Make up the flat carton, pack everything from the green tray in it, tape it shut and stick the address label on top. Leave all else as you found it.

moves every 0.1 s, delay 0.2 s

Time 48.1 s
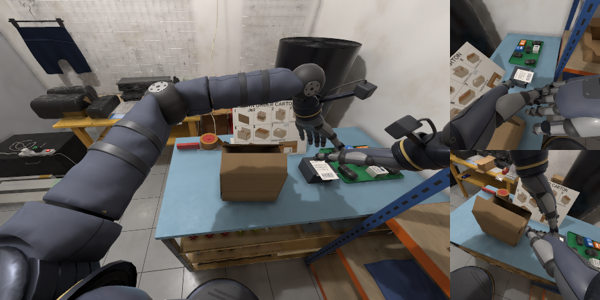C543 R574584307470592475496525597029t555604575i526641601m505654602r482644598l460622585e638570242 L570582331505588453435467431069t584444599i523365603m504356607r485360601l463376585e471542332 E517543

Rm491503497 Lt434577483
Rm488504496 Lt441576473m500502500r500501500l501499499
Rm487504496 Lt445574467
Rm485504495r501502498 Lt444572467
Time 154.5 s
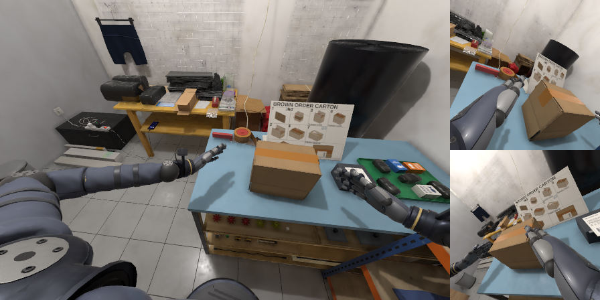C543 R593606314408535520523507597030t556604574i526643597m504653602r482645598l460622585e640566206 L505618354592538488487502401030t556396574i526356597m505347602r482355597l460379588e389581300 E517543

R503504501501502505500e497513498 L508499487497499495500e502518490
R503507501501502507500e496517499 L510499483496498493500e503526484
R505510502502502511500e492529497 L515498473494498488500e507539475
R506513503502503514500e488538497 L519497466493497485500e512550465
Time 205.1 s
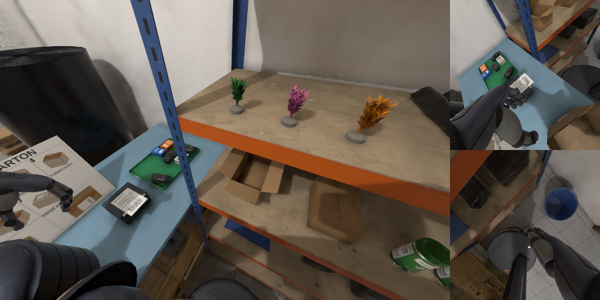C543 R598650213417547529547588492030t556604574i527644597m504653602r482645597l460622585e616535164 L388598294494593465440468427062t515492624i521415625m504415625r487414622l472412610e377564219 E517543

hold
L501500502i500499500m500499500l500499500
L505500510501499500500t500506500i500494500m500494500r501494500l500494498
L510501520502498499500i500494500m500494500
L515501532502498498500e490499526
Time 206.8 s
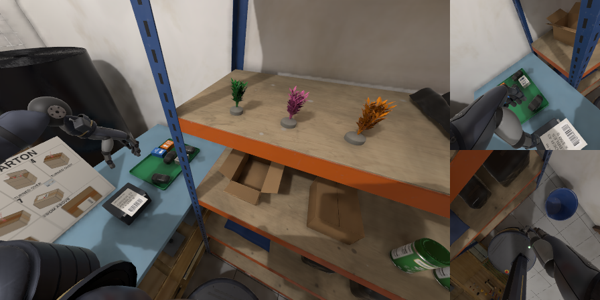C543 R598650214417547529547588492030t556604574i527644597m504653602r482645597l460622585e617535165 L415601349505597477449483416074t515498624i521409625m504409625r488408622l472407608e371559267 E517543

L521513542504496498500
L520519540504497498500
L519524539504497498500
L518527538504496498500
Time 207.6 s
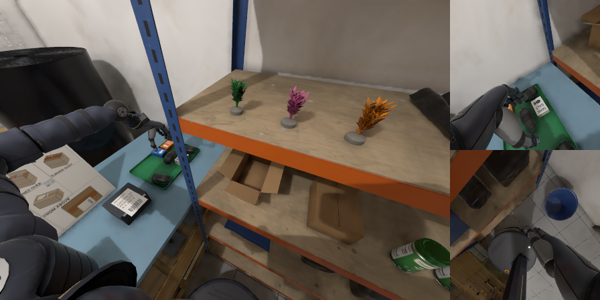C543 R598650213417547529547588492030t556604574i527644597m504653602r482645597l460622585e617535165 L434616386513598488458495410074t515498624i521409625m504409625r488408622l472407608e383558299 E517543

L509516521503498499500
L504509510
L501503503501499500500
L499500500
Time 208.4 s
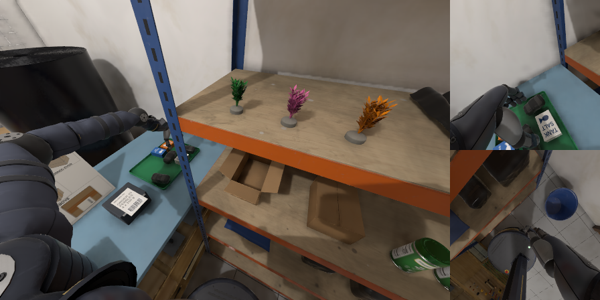C543 R598650213417547529547588492030t556604574i527644597m504653602r482645597l460622585e617535164 L440626400515599493461500408074t515498624i521409625m504409625r488408622l472407608e392560310 E517543

L504516496
L506525495500501500500i500498500
L507531494
L506533494
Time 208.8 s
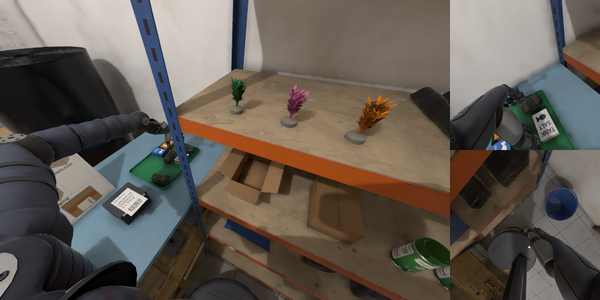C543 R598650214417547529547588492030t556604574i527644597m504653602r482645597l460622585e617535164 L442630399516599493461500408077t515500624i521407626m504407625r488407622l472407608e393561311 E517543

L505531495500501500500
L504527496
L503523498
L501517499
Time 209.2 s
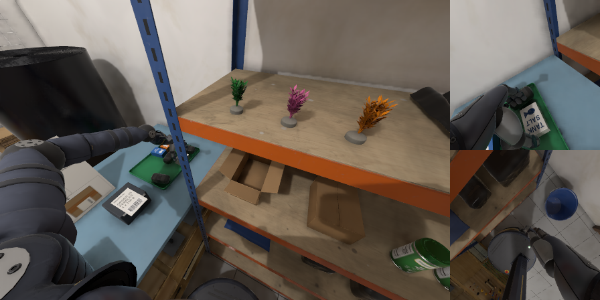C543 R598650213417547529547588492030t556604574i527644597m504653602r482645597l460622585e617535164 L444644397515599493460500408078t515500624i521407626m504407625r488406622l473408608e395566312 E517543

L500511500
L499506500
Lm500499500
hold
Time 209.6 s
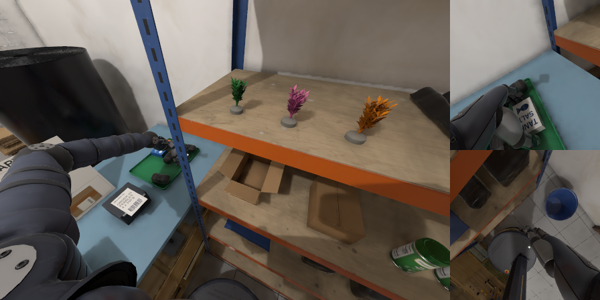C543 R598650213417547529547588492030t556604574i527644597m504653602r482645597l460622585e617535164 L445651396515599493460500408078t515500624i521407626m504407625r488406622l473408608e396570313 E517543

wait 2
Lt500495500i500504500m500504500r500503500l500505501
Lt500494500m500505500r500504500l500506501
Li500504500m500505500r500504500l500505500
Lt500495500i500504500m500505500r500504500l499500499
Lt500495500i500504500m500505500r500504500
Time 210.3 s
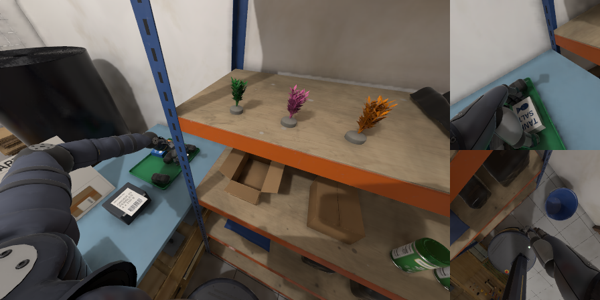C543 R598650213417547529547588492030t556604574i527644597m504653602r482645597l460622585e617535164 L445651396515599493460500408073t515497624i521409626m504409625r488408622l473412610e396570313 E517543

Lt500501500i500504500m500505500r500504500l500503500
Lt500502500i500505500m500501500r500505500l500505500
Li500505500r499505500
Li500505500m500499500r499505500l500504500
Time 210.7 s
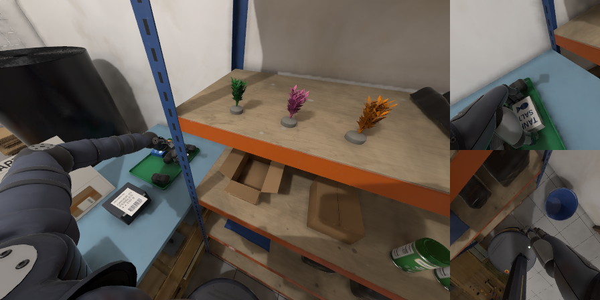C543 R598650213417547529547588492030t556604574i527644597m504653602r482645597l460622585e617535164 L445651396515599493460500408063t515493624i521414625m504415625r488414622l472415609e396570313 E517543

Lt500491500i500502500m500502500r500504500l500499500
Lt501481499i500505499m500505499l500499500
Lt501474498i500509499m500507499r500503499
Lt501477498i500511499
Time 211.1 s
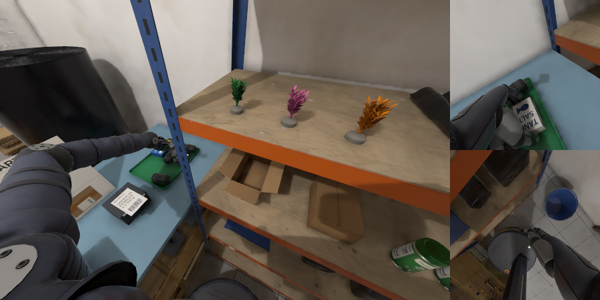C543 R598650213417547529547588492030t556604574i527644597m504653602r482645597l460622585e617535164 L445651396515599493460500408063t515495624i521418626m504416625r487419622l473421609e396570313 E517543

Lt500476498i500513499m500508499l500502500
Lr501504500
Lt500477497
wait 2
L501498500
L501491500e499491501
L499482500e495488497
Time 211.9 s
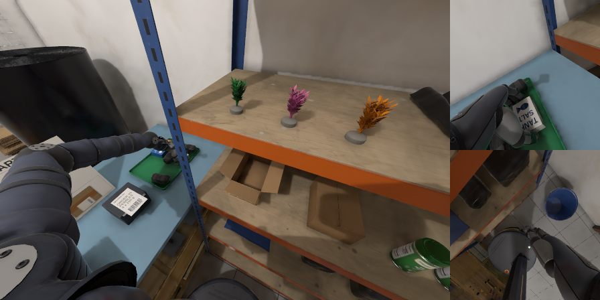C543 R598650213417547529547588492030t556604574i527644597m504653602r482645597l460622585e617535164 L445651396515599493460500408060t516492624i521417625m504417625r487418622l472421609e396570313 E517543

L497472496e489487491
L496464491500501500500e485485487
L491461483500502500500e479483479
L487462475500503500500
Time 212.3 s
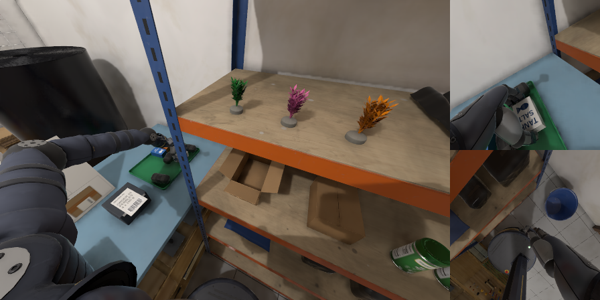C543 R598650213417547529547588492030t556604574i527644597m504653602r482645597l460622585e616535164 L444646396515599493460500408060t516492624i521417625m504417625r487418622l472421609e394566311 E517543

L484462470500503500500
L483461469499503500500
L484462469499503499500
L484462469499504499500
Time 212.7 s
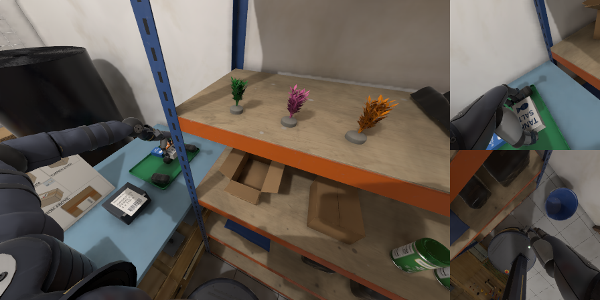C543 R598650213417547529547588492030t556604574i527644597m504653602r482645597l460622585e616535164 L439627386515599494457501410060t516492624i521417625m504417625r487418622l472421609e384559300 E517543

L483464468499504500500
L483466467499503500500
L482472465500503500500
L480478463500503500500
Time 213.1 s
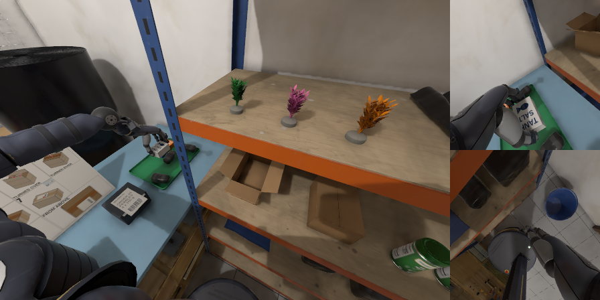C543 R598650213417547529547588492030t556604574i527644597m504653602r482645597l460622585e616535164 L432611372515599492452500412060t516492624i521418625m504417625r487418622l472421609e376557284 E517543

L478485460499503500500
L477491457499503500500e494506456
L476495456499503500500t499477497m501507499e496510454
L476497455499503499500
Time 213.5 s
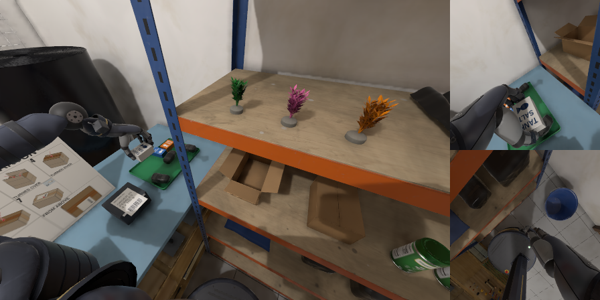C543 R598650213417547529547588492030t556604574i527644597m504653602r482645597l460622585e616535164 L424601358514599493450501414060t516492624i521417625m504417625r487418622l472421609e371558267 E517543

L475498454499503499500
L475498455499503500500
L476498455499503500500e508509452
L476498455e512511454
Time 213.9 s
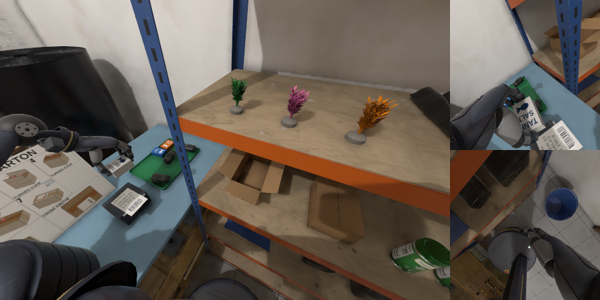C543 R598650213417547529547588492030t556604574i527644597m504653602r482645597l460622585e617535164 L412599335514599491446501416060t515492624i521418625m505417625r487418622l472421609e370562245 E517543

L475497455500502500500
L476498456499503500500
L481499464
L486498476499502500500
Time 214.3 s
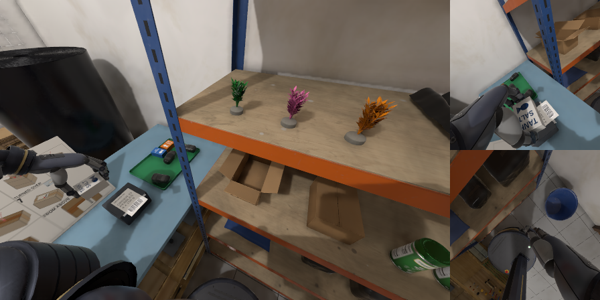C543 R599650213417547529547588492030t556604574i527644597m504653602r482645597l460622585e617535165 L402599315514599491443501418060t515492624i521418625m505417625r487418622l472421609e375566224 E517543

L492499488
hold
hold
hold
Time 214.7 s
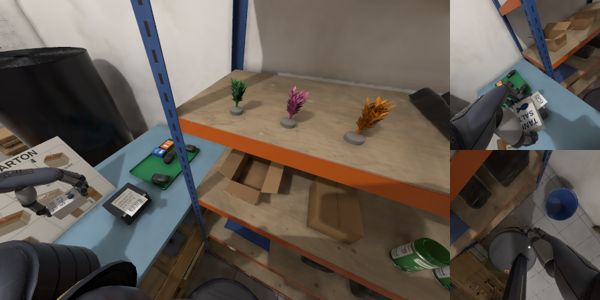C543 R598650214417547529547588492030t556604574i527644597m504653602r482645597l460622585e617535165 L395599304514599490441500419060t515492624i521418625m505417625r487418622l472421609e380567215 E517543

hold
Lt501476497i499512499m500507499 B493500500
B481500500
L499499497 B468500500
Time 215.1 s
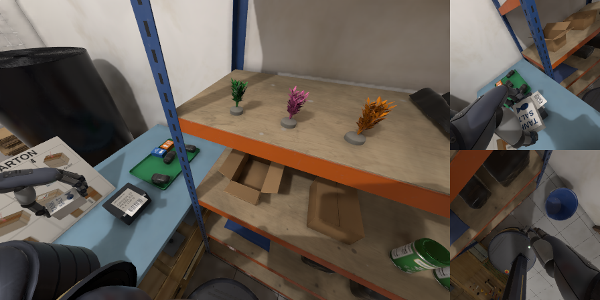C543 R598650214417547529547588492030t556604574i527644597m504653602r482645597l460622585e617535165 L395599304514599490441500419060t515492624i521418625m505417625r487418622l472421609e380567215 E517543

B457500500
B448500500
B442500500
B439500500
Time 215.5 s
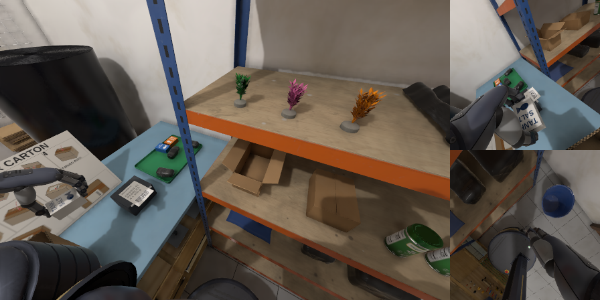C543 R598650213417547529547588492030t556604574i527644597m504653602r482645597l460622585e617535164 L395599304514599489441499420060t515492624i521418625m504417625r487418622l472421609e380567214 E517543

B439500500
B443500500
B449500500
B457500500
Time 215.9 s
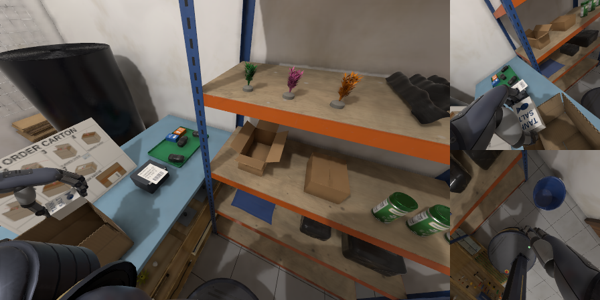C543 R598650214417547529547588492030t556604574i527644597m504653602r482645597l460622585e617535165 L395599304514599490441500419060t515492624i521418625m504417625r487418622l472421609e380567215 E517543

B468500500
B481500500
hold
hold
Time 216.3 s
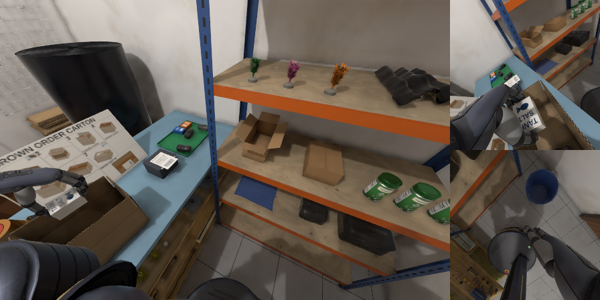C543 R599650214417547529547588492030t556604574i527644597m504653602r482645597l460622585e617535166 L395599304514599490441500419060t515492624i521418625m504417625r487418622l472421609e380567215 E517543

L506516503 B500500500
L509532499
L510540493
L510543491e508511490
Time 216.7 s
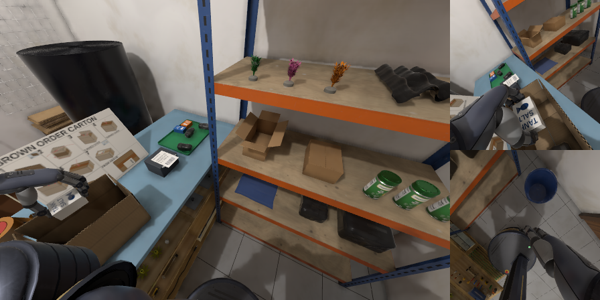C543 R598650213417547529547588492030t556604574i527644597m504653602r482645597l460622585e617535164 L396602304514599489441500419060t515492624i521418625m504417625r487418622l472421609e380568213 E517543

L511544493
L512544493e504497493
L511543492e497478499
L509540492e493474505
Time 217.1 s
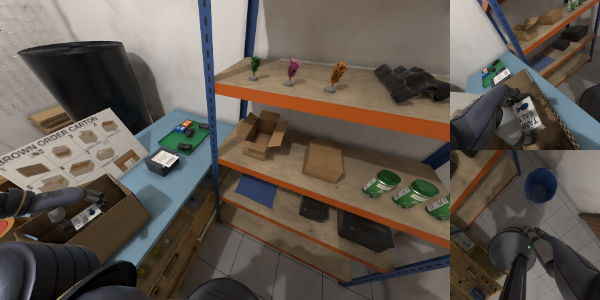C543 R598650213417547529547588492030t556604574i527644597m504653602r482645597l460622585e617535165 L401621301514598489441500419060t515492624i521418625m504417625r487418622l472421609e383572210 E517543

L507536494e491479511
L504532497e490484516
L502528498e491490516
L501525498
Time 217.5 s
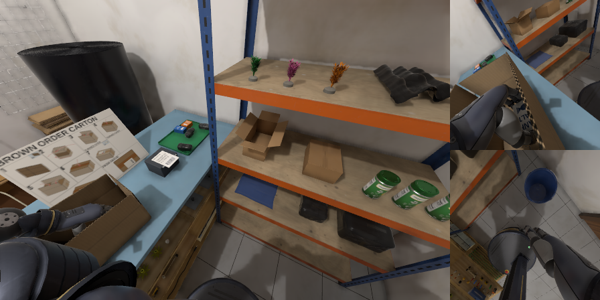C543 R598651214417547529547588492030t556604574i527644597m504653602r482645597l460622585e617535165 L405639298514598490441500420060t515492624i521418625m504417625r487418622l472421609e380563213 E517543

L501519499
L501512499
L501505500t502477498m500507499
L500501500
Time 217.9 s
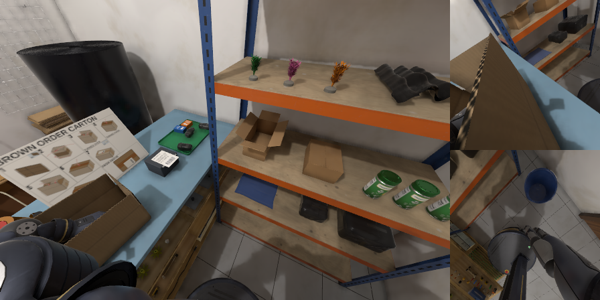C543 R598650213417547529547588492030t556604574i527644597m504653602r482645597l460622585e617535164 L406650297514598489441500419060t515492624i521418625m504417625r487418622l472421609e378562218 E517543

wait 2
Lt500488500i500506500m500504500r500502500
Lt499500500i500501500m500501500r500500501
Lt500501500i500499500m500498500r500498500l500498500
Lt500502500i500497500m500497500r500497500l500497500
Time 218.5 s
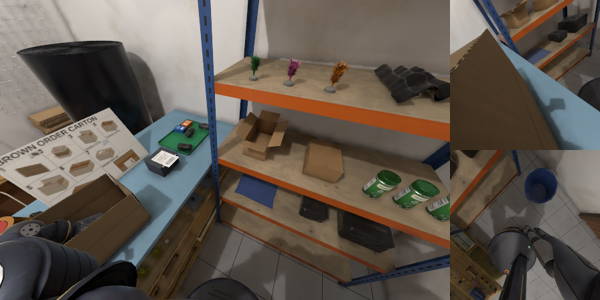C543 R598650213417547529547588492030t556604574i527644597m504653602r482645597l460622585e617535164 L406651297514599490441500420061t516493625i521417625m504417626r487418622l472421609e377562218 E517543

Lt500503500i500496500m500496500r500496499l500495500
L500500500t500505500i500493500m500494500r500492500l500490499
Lt500503500i500495500l500491499
Lt500501500r500496500l500494499
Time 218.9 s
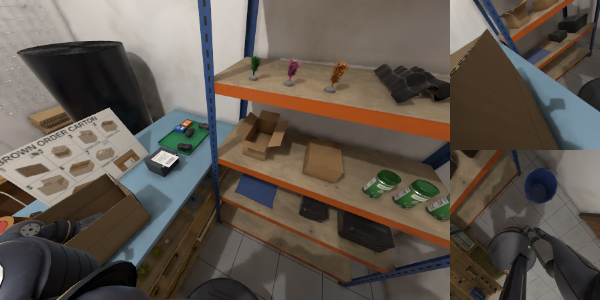C543 R598650214417547529547588492030t556604574i527644597m504653602r482645597l460622585e617535165 L406651297514599490441500419068t516496625i521413625m504413626r487414622l472416609e377562218 E517543

Lt500499500l500497499
hold
L500492501
L499479501
L497468501l501501501
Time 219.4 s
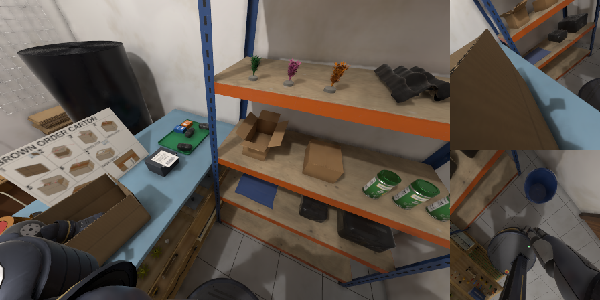C543 R598650214417547529547588492030t556604574i527644597m504653602r482645597l460622585e617535165 L406651297514599490441500419073t516498625i521409625m504410626r487409622l472408608e377562218 E517543

L496462503
L494458505l501500500
L491456507l500499500
L489454508
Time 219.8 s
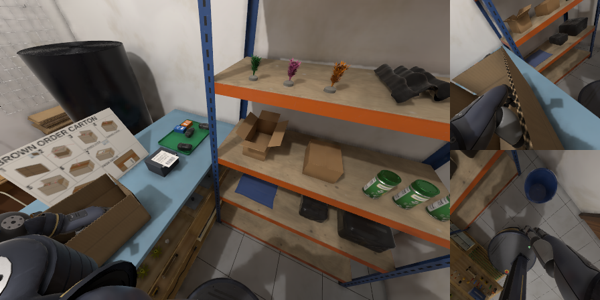C543 R598650214417547529547588492030t556604574i527644597m504653602r482645597l460622585e617535165 L405639298513599490441500419073t516498625i521409625m504410626r487409622l473408608e379557215 E517543

L489453509
L489453509
L489453508
L490459507
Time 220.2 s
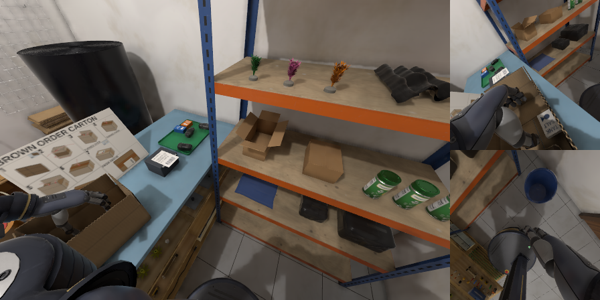C543 R598650213417547529547588492030t556604574i527644597m504653602r482645597l460622585e617535165 L400618302513599490441500420073t516498625i521409625m504410626r487409622l473407608e380551213 E517543

L492469506
L495481504
hold
hold
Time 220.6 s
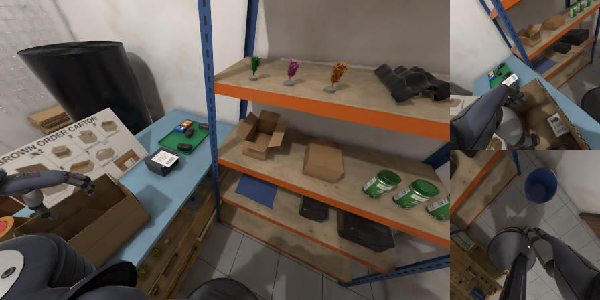C543 R598650214417547529547588492030t556604574i527644597m504653602r482645597l460622585e617535165 L396600305513599490441500420073t516498625i521409625m504410626r487409622l473407608e380547214 E517543

hold
hold
B503500500
B512500500
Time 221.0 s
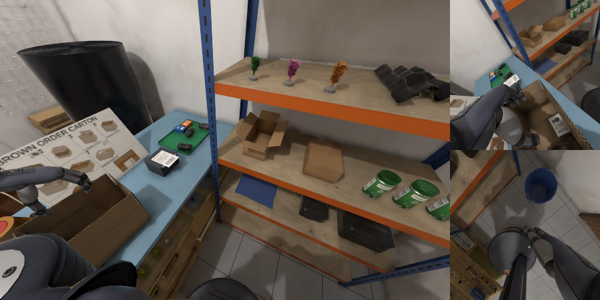C543 R598650214417547529547588492030t556604574i527644597m504653602r482645597l460622585e617535165 L396599305514599490441500419073t516498625i521409625m504410626r487409622l473407608e380547214 E517543

B525500500
B538500500
B549500500
B556500500
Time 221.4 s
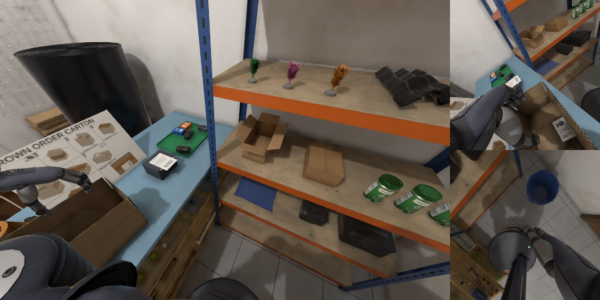C543 R599650214417547530547588492030t556604574i527644597m504653602r482645597l460622585e617535164 L396599305514599490441500419073t516498625i521409625m504410626r487409622l473407608e380547214 E517543

B560500500
B561500500
B558500500
B553500500
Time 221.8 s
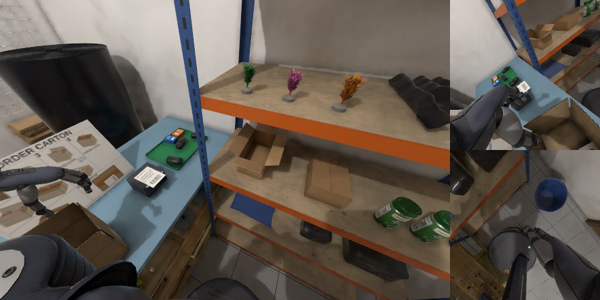C543 R598650214417547529547588492030t556604574i527644597m504653602r482645597l460622585e616535161 L396599305514599490441500419073t516498625i521409625m504410626r487409622l473407608e379547211 E517543

B545500500
B535500500
B522500500
L499499497 B509500500
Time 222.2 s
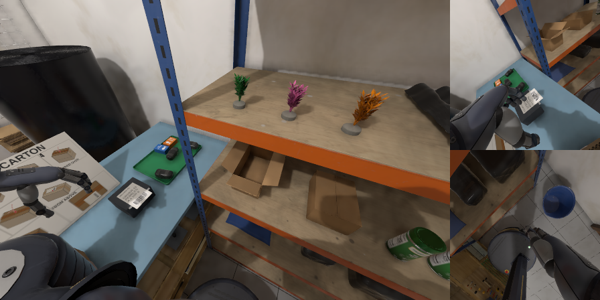C543 R598650213417547529547588492030t556604574i527644597m504653602r482645597l460622585e616535162 L396599305513599489441499419073t516498625i521409625m504410626r487409622l473407608e379547211 E517543

hold
hold
hold
hold
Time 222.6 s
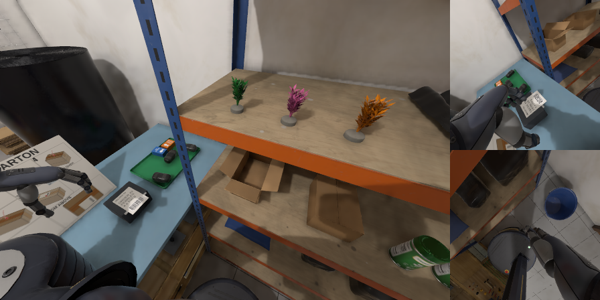C543 R598650214417547529547588492030t556604574i527644597m504653602r482645597l460622585e617535165 L396599305514599490441500419073t516498625i521409625m504410626r487409622l473407608e380547215 E517543

hold
hold
hold
hold
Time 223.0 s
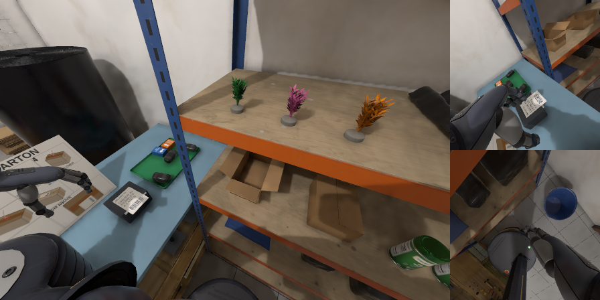C543 R598650213417547529547588492030t556604574i527644597m504653602r482645597l460622585e617535164 L396599305514599490441500419073t516498625i521409625m504410626r487409622l473407608e380547214 E517543

hold
L504500510500499500500t499496500i500504500m500504500r500504500l500506501
L509501520500498500500i500505500m500505500
L514502532500497500500t500496500m500505500r500505500
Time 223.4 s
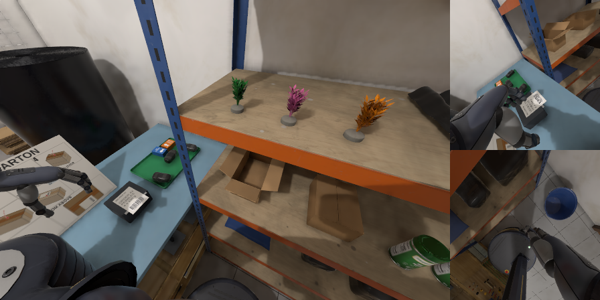C543 R598650213417547529547588492030t556604574i527644597m504653602r482645597l460622585e617535165 L396599305514599490441500419073t516498625i521409625m504410626r487409622l473407608e380547214 E517543

L518502541500496500500t500496500i500503500
L520502545500495500500t500495500i500503500
L520501546500495500500t500498500i500501500
L520501545501495500500t500494500i500503500m500502500
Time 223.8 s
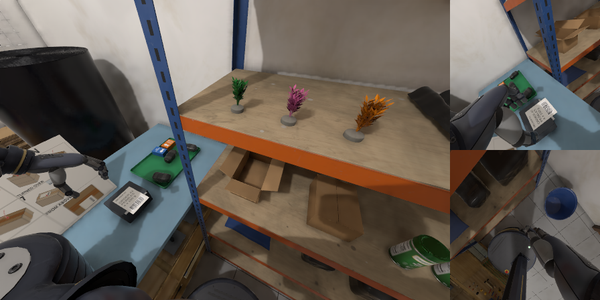C543 R598650213417547529547588492030t556604574i527644597m504653602r482645597l460622585e617535165 L403599321514598490445499416062t515492625i521415625m504415626r487414622l473413609e375545226 E517543

L520502545501495500500t500501500i500499500m500501500
L520502545501494500500t500501500i500499500
L520501546501495500500m500499500
L520501546501495500500
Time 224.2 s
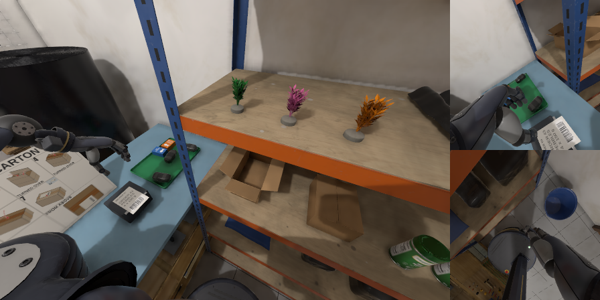C543 R598650214417547529547588492030t556604574i527644597m504653602r482645597l460622585e617535165 L412600341515598491452500413058t515489625i521416625m504416626r487415622l473413609e370545247 E517543

L520503545500495501500
L519505544500495501500
L519507544501495500500
L518511543501495500500
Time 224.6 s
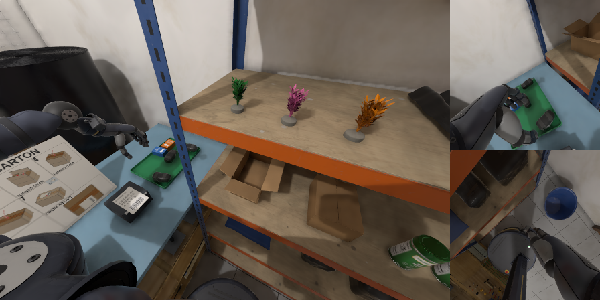C543 R598650214417547529547588492030t556604574i527644597m504653602r482645597l460622585e617535165 L420601361515598492458499409060t515490625i521416625m504416626r487415622l473413609e371550268 E517543

L518515542501496501500
L518518542501496501500
L518519542501495500500
L518519541501496500500e523513536
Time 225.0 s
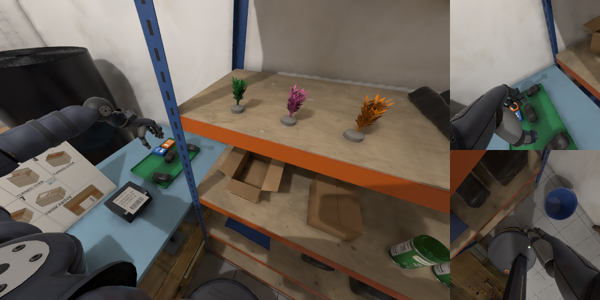C543 R598650213417547529547588492030t556604574i527644597m504653602r482645597l460622585e617535165 L429607380516598493464499407060t515490625i521416625m504415626r487415622l473413609e377559287 E517543

L517519541501496501500e526512535
L517519542501496501500
L518521541500496501500
L517520542501496501500
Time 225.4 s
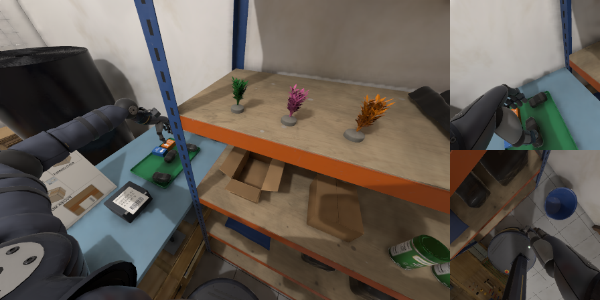C543 R598650213417547529547588492030t556604574i527644597m504653602r482645597l460622585e617535165 L437615399517598495470500404060t515490625i521416625m504415626r487415622l473413609e387566304 E517543

L516519540501496500500
L513516532501496500500
L509510522
L503504511501499501500
